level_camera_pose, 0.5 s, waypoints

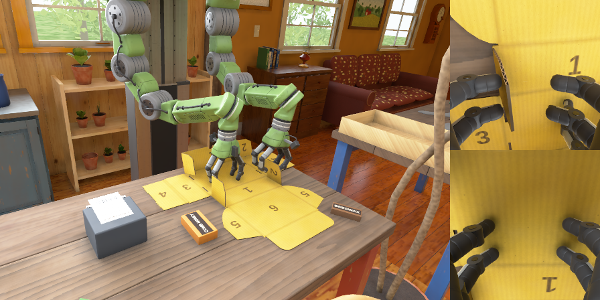R 33 521 911, 1 100 0, 79 -1 62, 73, tips 19 -40 146, 18 49 146, -18 46 146, -18 -40 146. L 182 486 926, -15 98 -10, -83 -18 -54, 46, tips 18 32 131, 18 -30 130, -18 -31 131, -18 31 130. Base. Camera 538, 3 41 91, 100 -7 0
R508630478501600500579499562073t500500500i500500500m500500500r500500500 L545621482485598490417482446046t500500500i500500500m500500500r500500500 B500500500

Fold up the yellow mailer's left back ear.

R507635478500600500578500562089t500487501i500503501m500506500r500488501 L537631474487599490421484441017t500486497i500516497m500517496r500483496
